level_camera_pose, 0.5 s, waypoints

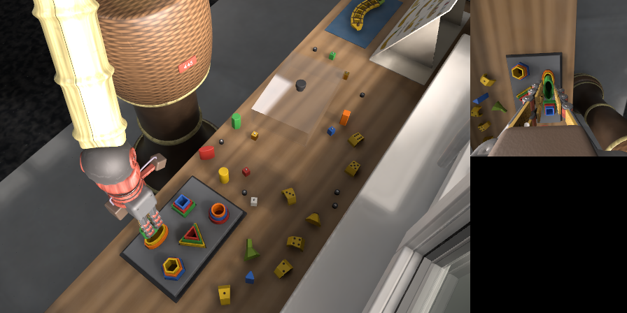R -214 799 315, 0 100 1, -79 0 61, 23. Base. Camera 1684, -2 85 52, 100 2 0
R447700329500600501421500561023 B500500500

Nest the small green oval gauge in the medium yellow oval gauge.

R447704329500600500420500561000
